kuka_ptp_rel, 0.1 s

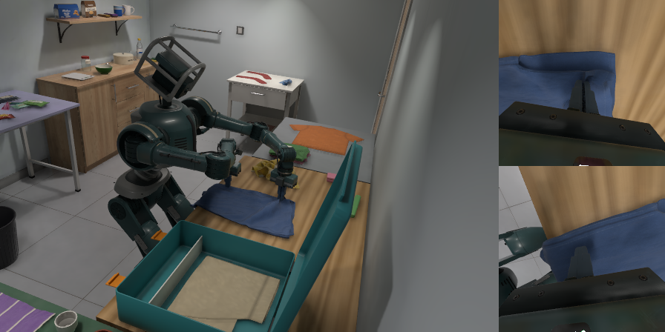R joints 90 0 -99 109 -96 73 21, 279 108 820, 0 15 -99, 100 -1 0, 0. L joints 76 25 -77 79 -104 94 130, 532 115 821, 0 -1 -100, 98 -21 0, 2. Torso joints 301. Base. Camera 809 -1247 1646, -27 85 -45, 93 35 9

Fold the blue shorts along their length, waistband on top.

R: PTP_REL {A1 0.15, A2 -0.02, A3 0.21, A4 -0.02, A5 0.22, A6 0.14, A7 -0.04}
L: PTP_REL {A1 0.20, A2 0.05, A3 0.11, A4 0.11, A5 0.15, A6 0.25, A7 0.04}
L: GRIP(2.9)
